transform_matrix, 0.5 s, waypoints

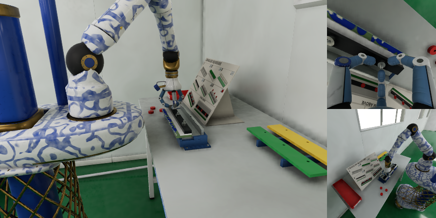R 390 285 68, 0 1 -100, 1 100 1, 31, tips 0 -23 132, 20 12 132, -20 12 132. Base. Camera 176 -765 406, 15 94 -30, 98 -17 -4
matrix: -1.000 0.006 0.001 0.390 0.006 1.000 0.006 0.285 -0.001 0.006 -1.000 0.068; gripper: 0.031; thumb: 0.000 -0.023 0.132; index: 0.020 0.012 0.132; middle: -0.020 0.012 0.132
base: 0.000 0.000 0.000

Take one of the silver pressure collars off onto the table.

matrix: -1.000 0.007 0.001 0.390 0.007 1.000 0.006 0.284 -0.001 0.006 -1.000 0.063; index: 0.021 0.012 0.132; middle: -0.021 0.012 0.132
